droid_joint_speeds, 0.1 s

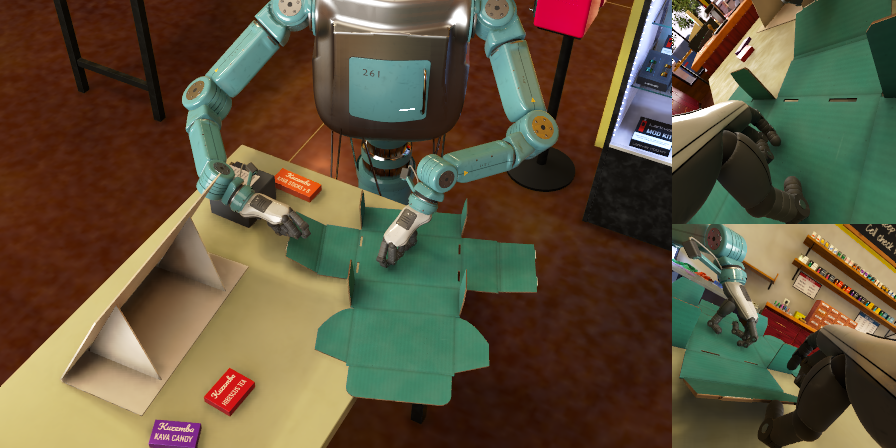R joints 53 43 -42 78 116 -51 -54, 585 -177 55, 7 55 -83, 53 69 49, 29, tips 16 17 107, 16 77 108, 6 44 74. L joints 65 23 -64 89 44 -63 22, 579 43 -1, 1 0 -100, -80 60 -1, 28, tips 15 -17 107, 16 -76 107, 6 -44 74. Torso joints 232. Base. Camera 1859 26 1385, -70 -7 -71, -9 100 -1

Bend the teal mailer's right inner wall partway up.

[0.01, 0.01, -0.01, 0.03, -0.01, 0.01, 0.03, 0.70, 0.000, 0.000, 0.000, 0.000, 0.000, 0.000, 0.000, 0.000, 0.000, 0.00, 0.00, 0.00, 0.00, 0.00, 0.00, 0.00, 0.69, 0.000, 0.000, 0.000, 0.000, 0.000, 0.000, 0.000, 0.000, 0.000, 0.002, 0.000, 0.000, 0.00]
